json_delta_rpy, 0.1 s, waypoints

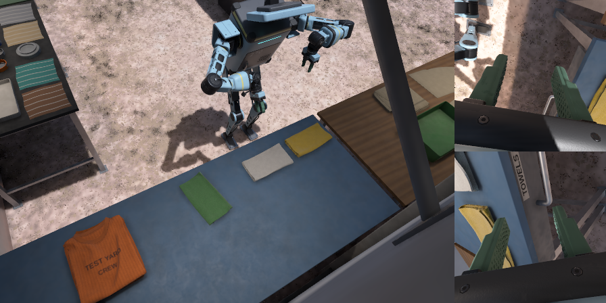R 414 -187 891, 63 -1 -78, -78 0 -63, 50. L 354 174 1054, 1 0 -100, 100 -1 1, 51. Base. Camera 1373 -1091 2323, -46 32 -83, 50 86 6

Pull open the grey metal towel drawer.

{"right": {"position": {"x": 20.1, "y": -12.8, "z": -86.5}, "rotation": {"roll": -0.5, "pitch": -13.9, "yaw": 0.5}}, "left": {"position": {"x": 0.2, "y": -0.3, "z": -0.7}}, "base": {"forward": -0.5, "left": 0.1, "turn_left": 0.0}}
